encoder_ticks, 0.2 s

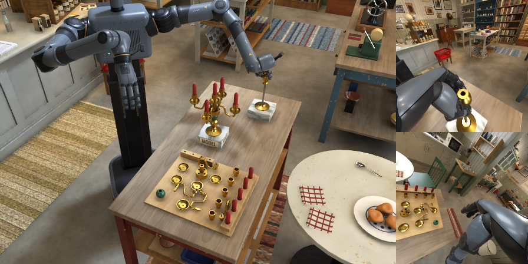R joints 79 44 -46 90 -123 92 -128, 606 -27 426, 0 0 -100, 100 0 0, 96, tips 17 -13 122, 29 106 123, 6 107 125, -18 107 121. L joints 80 95 -114 82 95 -99 -157, 335 698 249, -13 50 -86, 96 28 2, 32, tips 18 -21 123, 26 -70 125, 6 -70 125, -14 -43 56. Torso joints 793. Base. Camera 1804 -125 1205, -74 23 -63, 29 96 0
2941,2554,1526,3068,643,3097,593,96,17,-13,122,29,106,123,6,107,125,-18,107,121,2955,3126,754,2976,3125,918,267,32,18,-21,123,26,-70,125,6,-70,125,-14,-43,56,793,0,0,2048

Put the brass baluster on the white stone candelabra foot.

2941,2555,1526,3069,643,3097,594,96,17,-13,122,29,106,124,6,107,125,-18,107,121,2927,3103,752,2960,3133,948,272,17,20,-40,119,25,-61,123,6,-61,122,-14,-43,56,793,0,0,2048
